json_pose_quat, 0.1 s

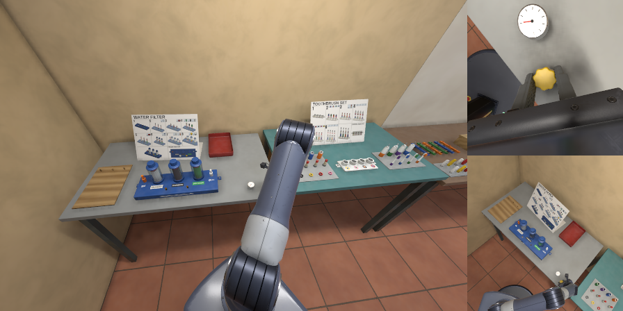R 351 -397 17, 28 21 -94, 60 -80 -1, 32. Base. Camera 6 99 791, 58 -46 -67, -63 -78 0
{"arm": {"position": [0.351, -0.397, 0.017], "rotation": [0.058, -0.934, -0.309, -0.167], "gripper": 0.032}, "base": [0.000, 0.000, 0.000]}

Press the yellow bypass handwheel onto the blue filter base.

{"arm": {"position": [0.353, -0.396, 0.038], "rotation": [0.057, -0.938, -0.297, -0.168], "gripper": 0.000}}
